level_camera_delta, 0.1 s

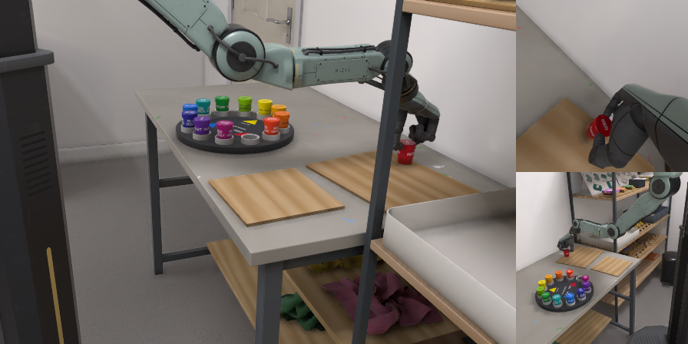R 383 426 1197, 0 100 0, 83 0 56, 22, tips 22 27 129, 23 83 130, 8 52 85, -13 49 75. Base. Camera 1273, 1 39 92, 100 -3 0

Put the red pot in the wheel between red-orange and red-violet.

R468486508500495500485t501510496i501490497m500500496r500500497 B500500500
